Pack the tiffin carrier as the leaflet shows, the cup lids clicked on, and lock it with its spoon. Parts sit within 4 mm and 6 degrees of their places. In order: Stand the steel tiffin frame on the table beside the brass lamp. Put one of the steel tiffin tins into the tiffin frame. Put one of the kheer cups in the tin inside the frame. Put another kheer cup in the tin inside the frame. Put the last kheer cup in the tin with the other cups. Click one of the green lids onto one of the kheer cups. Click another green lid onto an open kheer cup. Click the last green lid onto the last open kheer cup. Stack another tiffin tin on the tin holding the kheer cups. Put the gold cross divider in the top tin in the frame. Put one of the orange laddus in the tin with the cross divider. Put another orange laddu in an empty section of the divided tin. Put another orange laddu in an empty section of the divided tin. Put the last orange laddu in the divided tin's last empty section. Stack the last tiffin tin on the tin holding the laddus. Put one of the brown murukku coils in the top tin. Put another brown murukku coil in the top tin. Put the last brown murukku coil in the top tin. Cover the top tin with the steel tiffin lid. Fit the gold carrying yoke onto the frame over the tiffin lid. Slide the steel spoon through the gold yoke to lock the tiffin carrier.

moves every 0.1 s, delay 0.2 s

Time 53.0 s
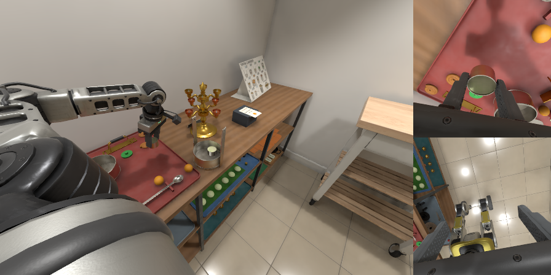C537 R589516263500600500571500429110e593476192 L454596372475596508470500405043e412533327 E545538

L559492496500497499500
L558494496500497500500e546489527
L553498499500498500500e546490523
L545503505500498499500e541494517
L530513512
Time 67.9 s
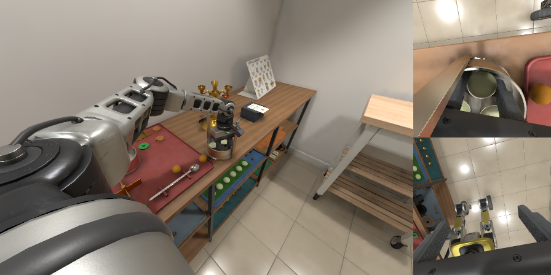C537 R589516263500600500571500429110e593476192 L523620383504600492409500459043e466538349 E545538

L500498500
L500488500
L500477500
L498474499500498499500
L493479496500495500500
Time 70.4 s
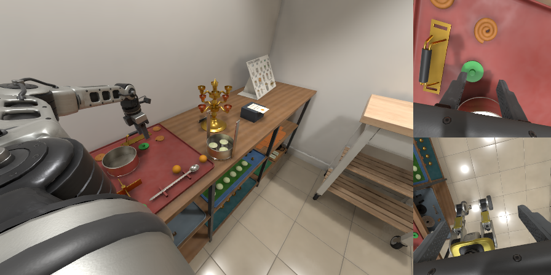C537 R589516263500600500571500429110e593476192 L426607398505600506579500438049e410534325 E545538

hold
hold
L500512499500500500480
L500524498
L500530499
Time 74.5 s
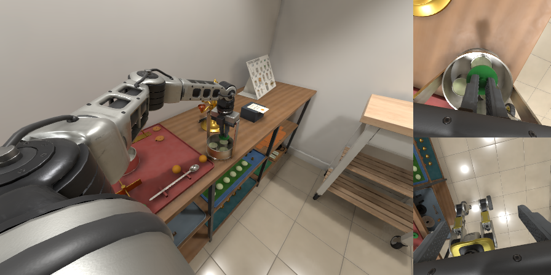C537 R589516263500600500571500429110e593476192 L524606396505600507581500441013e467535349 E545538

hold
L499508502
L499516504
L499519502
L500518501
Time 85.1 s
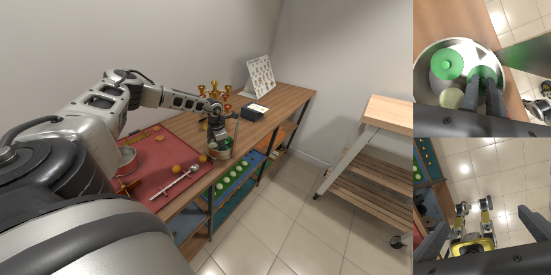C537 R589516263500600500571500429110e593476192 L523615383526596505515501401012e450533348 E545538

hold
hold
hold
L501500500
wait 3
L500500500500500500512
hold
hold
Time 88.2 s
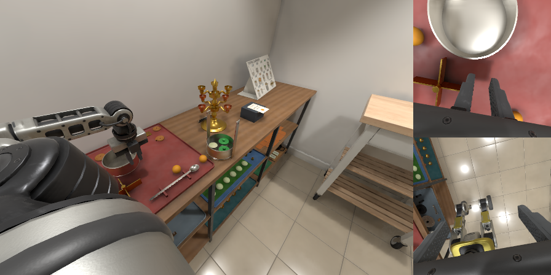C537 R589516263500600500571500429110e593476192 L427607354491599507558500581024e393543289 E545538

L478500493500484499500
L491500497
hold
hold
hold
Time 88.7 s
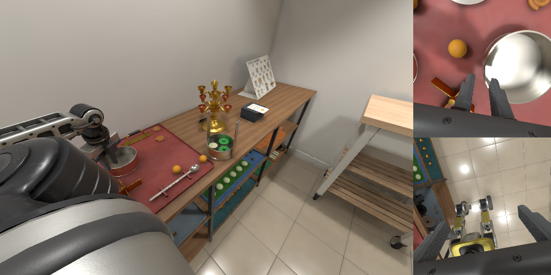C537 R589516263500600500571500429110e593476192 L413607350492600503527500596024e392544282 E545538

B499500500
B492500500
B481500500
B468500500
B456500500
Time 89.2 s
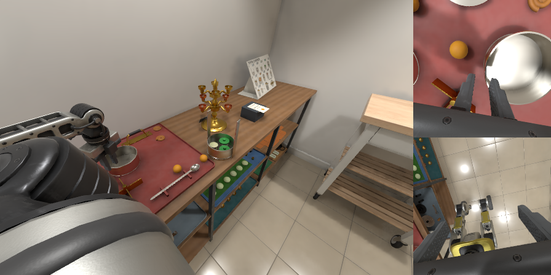C538 R589517263500600500571500429110e592476192 L413607350491600502527500596024e391544281 E545538

B447500500
B442500500
B440500500
B440500500
B444500500
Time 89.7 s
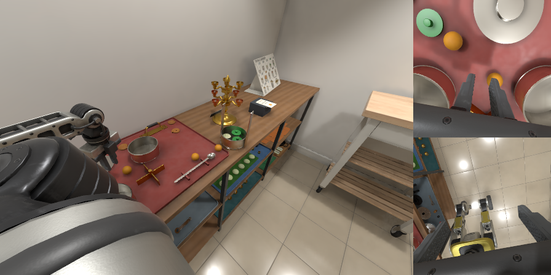C537 R589516263500600500571500429110e593476192 L414607350491600503527500596024e392544282 E545538

B451500499
B460500499
B471500500
B485500501
hold
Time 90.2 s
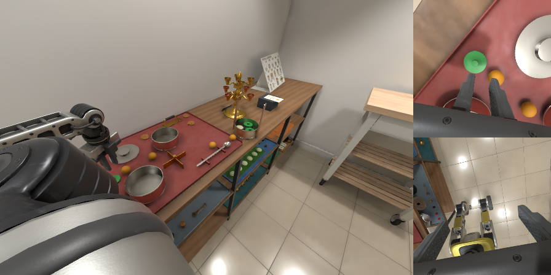C537 R589516263500600500571500429110e593476192 L414607350492600503527500596024e392544282 E545538

hold
hold
hold
hold
hold
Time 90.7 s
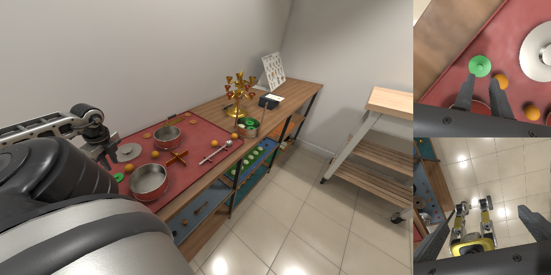C537 R589516263500600500571500429110e593476192 L414607350492600503527500596024e392544282 E545538

L499512499500500500504
L498524498
L497530499e501506501
L497530499e502508503
L499524499e502507503
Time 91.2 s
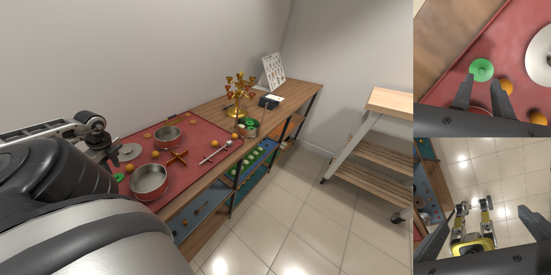C537 R589516263500600500571500429110e593476192 L413616349491600502527500596028e392546282 E545538

L500515500500500500500
L501507500
L500502500
hold
hold
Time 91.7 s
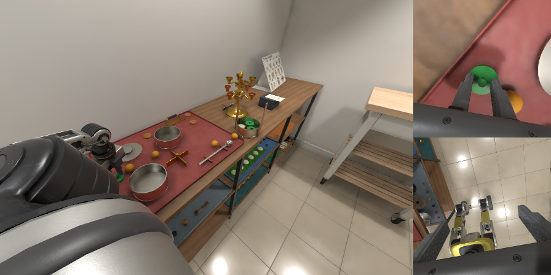C537 R589516263500600500571500429110e593476192 L412623349492600502527500596028e393548283 E545538

hold
hold
L500500501
hold
hold
L501500500
hold
L500500500500500500479
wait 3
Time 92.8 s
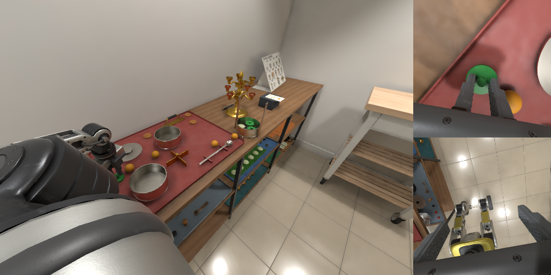C537 R589516263500600500571500429110e593476192 L413623349492600502527500596013e393548284 E545538

L500498500
L500489500
L500478500
L500469500e498494494
L500465500e499496496
L500470500
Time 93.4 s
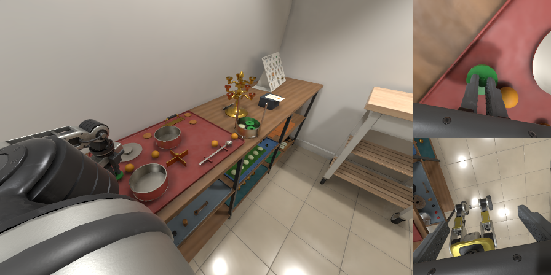C537 R589516263500600500571500429110e593476192 L413617349492600503527500596012e392546282 E545538

L500479500
L500489500
hold
hold
hold
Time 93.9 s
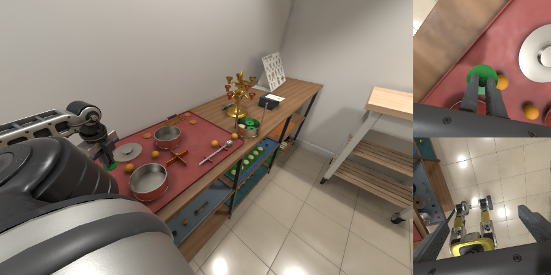C537 R589516263500600500571500429110e593476192 L412604349492600502527500596012e392543281 E545538

B503500500
B512500500
L501500500 B524500500
B536500500
B546500500
B554500500
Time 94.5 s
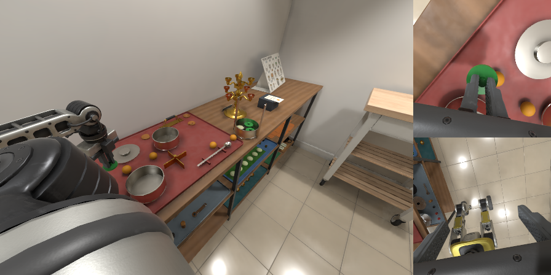C537 R589516262500600500571500429110e595476194 L413605350492600503527500596012e394544283 E545538

B560500500
B562500500
B562500500
B560500499
B556500499
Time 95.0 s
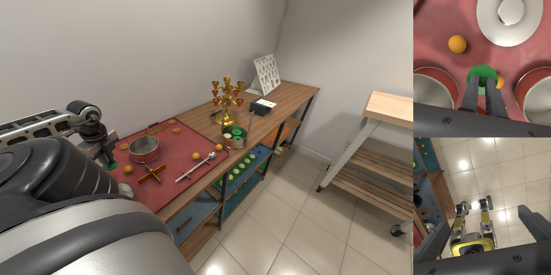C537 R589516263500600500571500429110e595476194 L413604349492600502527500596012e394543283 E545538

B549500500
B540500500
B529500500
B517500500
hold
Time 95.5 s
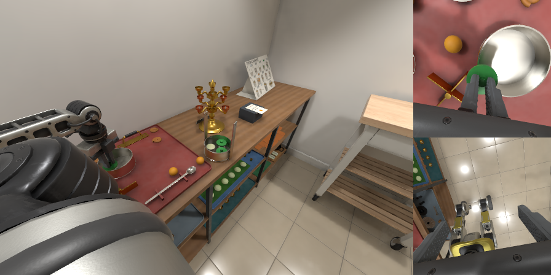C538 R589516263500600500571500429110e593476193 L412605349491600502527500596012e392543282 E545538

hold
hold
hold
hold
hold
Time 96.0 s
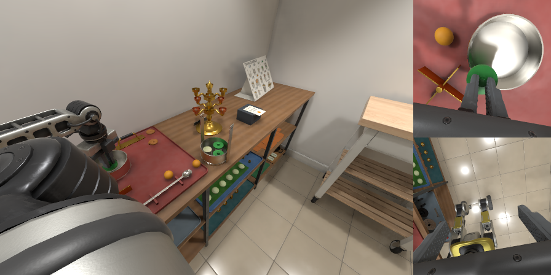C537 R589516263500600500571500429110e593476192 L413605349492600502527500596012e392543281 E545538

hold
L512500504500501500500
L526500508500503500500
L538500513500505500500e504501527
L547500516500506500500e507500536
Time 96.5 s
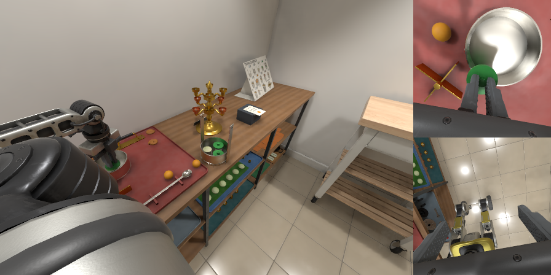C537 R589516263500600500571500429110e593476192 L418604351492600503529500596012e392543285 E545538

L552500517500506500500e511497543
L555501518500506499500e515495546
L555501518500506499500e520490549
L554500518500506500500e525489549
L554500517500506500500
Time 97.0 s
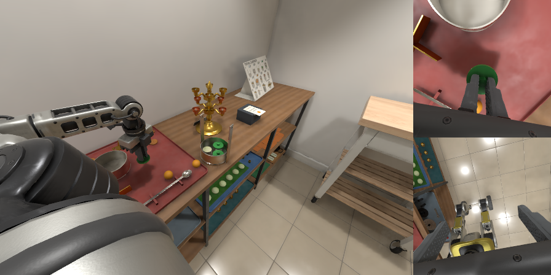C537 R589516263500600500571500429110e593476192 L447605361492600503540500592012e399541309 E545538

L554499518500506499500
L554500517500507499500
L554500518501507500500
L554500518501506500500
L554500519500506499500
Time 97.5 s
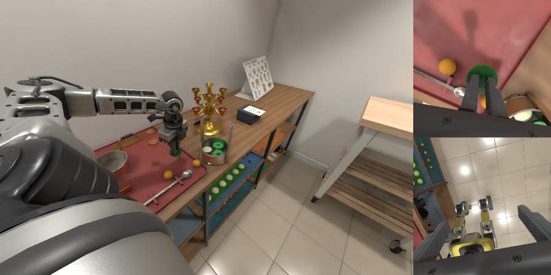C537 R589517263500600500571500429110e593476192 L477605370492600504551500586012e420531334 E545538

L550501522500505499500
L543503524500504500500
L531503522
L519503517501501499500
L508502509501501499500
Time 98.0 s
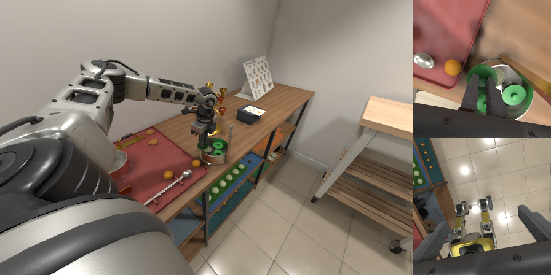C537 R589517263500600500571500429110e593476192 L501606382492600504558501582012e446528346 E545538

L502500503
hold
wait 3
L499500500
L498500500
hold
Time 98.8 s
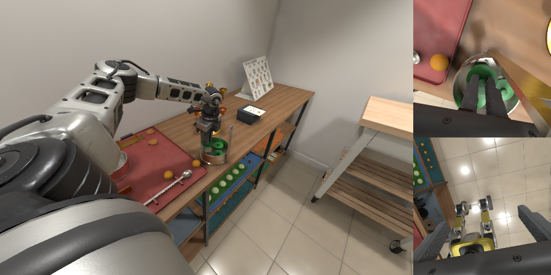C537 R589517263500600500571500429110e593476192 L504607384493600505558500581012e448528347 E545538

hold
hold
L501509499
L502518499
L501521500e509504502
L500518500
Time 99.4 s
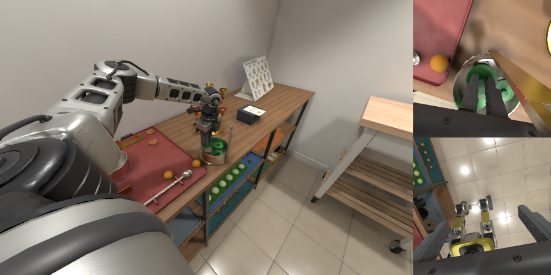C537 R589517263500600500571500429110e593476192 L504611384493600505559500581012e449530347 E545538

L500513500
L500510500
L500511500
L499514500
L499514500
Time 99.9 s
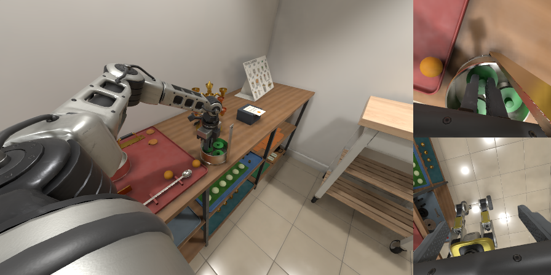C537 R589516263500600500571500429110e593476193 L504616385493600506558500581012e452531348 E545538

L499513500499500500500
L499509500
L499504500
L499501500
L500500500
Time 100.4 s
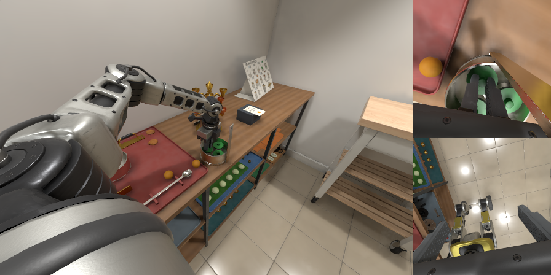C537 R589516263500600500571500429110e593476192 L504616384493600505558500581013e452531348 E545538

hold
L500500500
hold
hold
L500500500500500500512
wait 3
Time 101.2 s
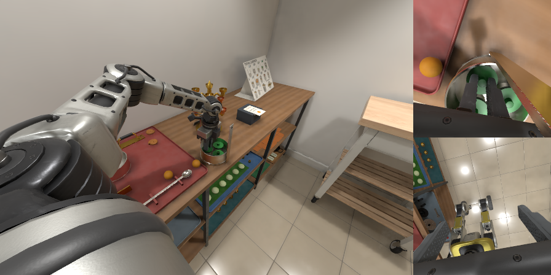C537 R589516263500600500571500429110e593476192 L504616384493600505558500581025e451531348 E545538

L499494499
L499485499
L495482493
L487485481
L475490473500501500500
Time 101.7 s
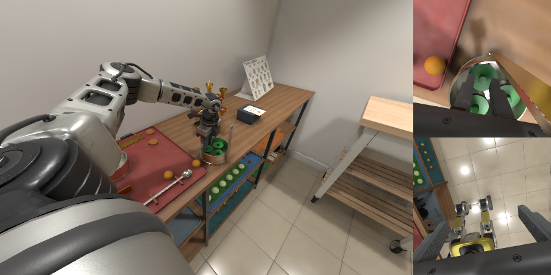C537 R589516263500600500571500429110e593476192 L503610383493600505558500581025e448529347 E545538

L463494470500503500500
L453497474499505500500
L446499484498509499500
L442500492498511499500
L441501496498512499500
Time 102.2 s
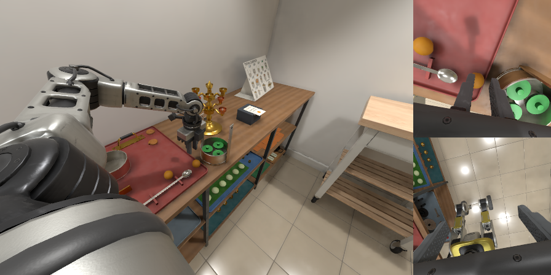C537 R589516263500600500571500429110e593476192 L481607370494600505565500576025e422531336 E545538

L441500497498512499500e461516459
L440500497498512499500e466519457
L441501497499512499500e473514460
L441502497498512499500e478510462
L441501497498512500500e484507468
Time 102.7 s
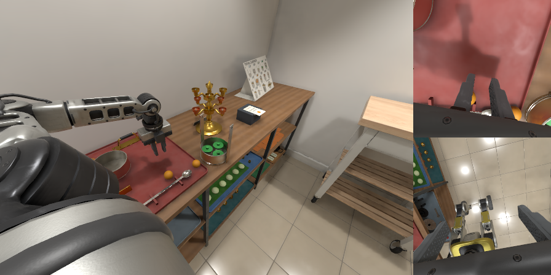C537 R589516263500600500571500429110e593476192 L448607368498600503581499559025e402540313 E545538

L444500497499511500500e488506472
L452500497499509500500e492505479
L465500498499507500500
L479500499499505500500
hold
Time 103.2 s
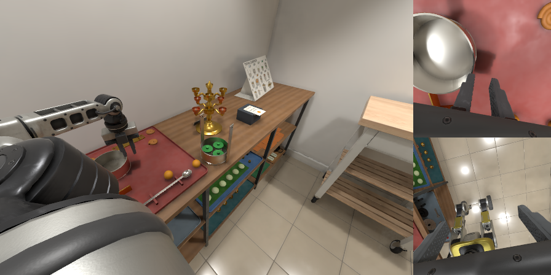C537 R589516263500600500571500429110e593476192 L421607366500600500590500543025e395543299 E545538

L499500500
hold
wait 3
L501500501
hold
hold
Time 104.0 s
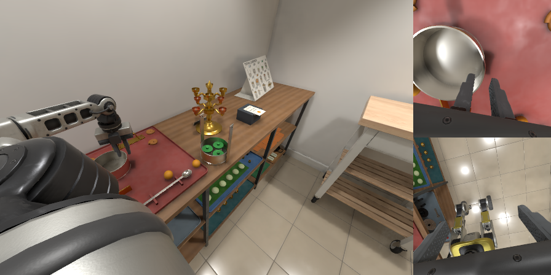C537 R589516263500600500571500429110e593476192 L419607366500600500591500542025e395543299 E545538

hold
L500513500500500500497
L500524500
L500523500
L500517500
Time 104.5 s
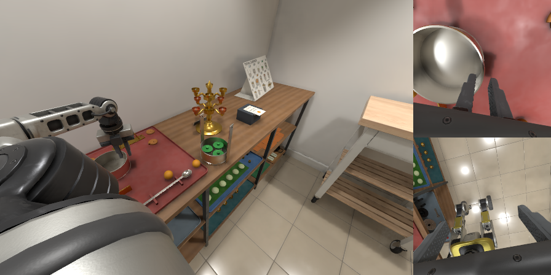C537 R589516263500600500571500429110e593476192 L419613366500600500591500542022e396542300 E545538

L500509500e501505500
Le500504498
L500500500
hold
L500500500500500500479
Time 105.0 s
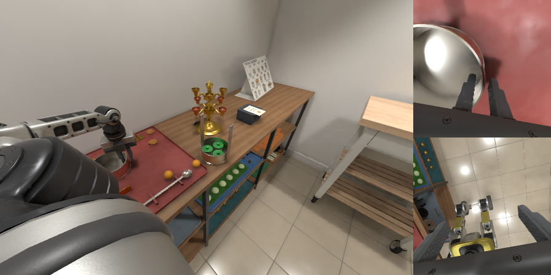C537 R589516263500600500571500429110e593476192 L419617366500600500591500542022e396544301 E545538

L500500500
hold
hold
L500499500
L501491500
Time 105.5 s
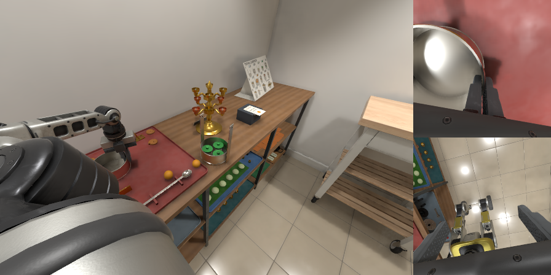C537 R589516263500600500571500429110e593476192 L419617366500600500591500542004e396544301 E545538

L504483500
L515483501
L528485504500499500500
L543486506e508498520
L553488506500498500500e512496527
